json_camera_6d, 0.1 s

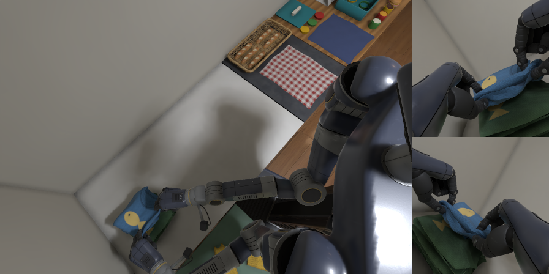R -177 276 788, -56 47 68, -82 -26 -51, 0, tips 16 39 123, 17 56 124, 7 45 63, -10 43 56, -22 42 51. L -234 359 760, -40 -13 91, 67 63 39, 0, tips 15 -39 123, 16 -57 125, 7 -45 63, -10 -43 56, -22 -41 51. Base. Camera 930, -4 -35 -94
{"right": {"position": [-0.177, 0.276, 0.788], "rotation": [0.064, 0.845, -0.531, -0.823, -0.256, -0.507], "gripper": 0.000, "thumb": [0.016, 0.039, 0.123], "index": [0.017, 0.056, 0.124], "middle": [0.007, 0.045, 0.063], "ring": [-0.010, 0.043, 0.056], "little": [-0.022, 0.042, 0.051]}, "left": {"position": [-0.234, 0.359, 0.760], "rotation": [0.626, -0.763, 0.159, 0.672, 0.632, 0.386], "gripper": 0.000, "thumb": [0.015, -0.039, 0.123], "index": [0.016, -0.057, 0.125], "middle": [0.007, -0.045, 0.063], "ring": [-0.010, -0.043, 0.056], "little": [-0.022, -0.041, 0.051]}, "base": [0.000, 0.000, 0.000]}

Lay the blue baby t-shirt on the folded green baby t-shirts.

{"right": {"position": [-0.169, 0.285, 0.797], "rotation": [0.068, 0.851, -0.521, -0.815, -0.253, -0.521], "gripper": 0.000, "thumb": [0.016, 0.047, 0.120], "index": [0.018, 0.046, 0.120], "middle": [0.006, 0.045, 0.063], "ring": [-0.010, 0.042, 0.056], "little": [-0.022, 0.042, 0.051]}, "left": {"position": [-0.226, 0.368, 0.768], "rotation": [0.627, -0.763, 0.158, 0.664, 0.629, 0.403], "gripper": 0.000, "thumb": [0.016, -0.050, 0.119], "index": [0.018, -0.043, 0.120], "middle": [0.007, -0.045, 0.063], "ring": [-0.010, -0.042, 0.056], "little": [-0.022, -0.041, 0.051]}, "base": [0.000, 0.000, 0.000]}
